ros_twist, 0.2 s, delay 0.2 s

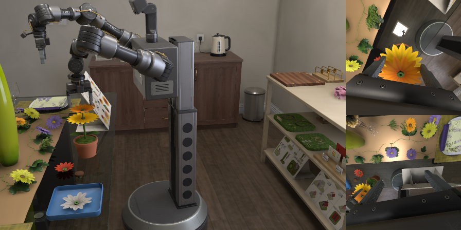R 621 -160 434, 0 0 -100, 0 -100 0, 110. L 456 150 255, 0 0 -100, -99 -16 0, 91. Base. Camera 460 1817 833, -26 -89 -37, -96 28 -1

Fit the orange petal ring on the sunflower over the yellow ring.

right_twist: {linear: {x: 0.000, y: 0.000, z: 0.000}, angular: {x: 0.00, y: 0.00, z: 0.00}}
right_gripper: {position: 0.110}
left_twist: {linear: {x: 0.004, y: -0.002, z: -0.013}, angular: {x: 0.00, y: 0.00, z: 0.00}}
left_gripper: {position: 0.078}
cmd_vel: {linear: {x: 0.000, y: 0.000}, angular: {z: 0.00}}
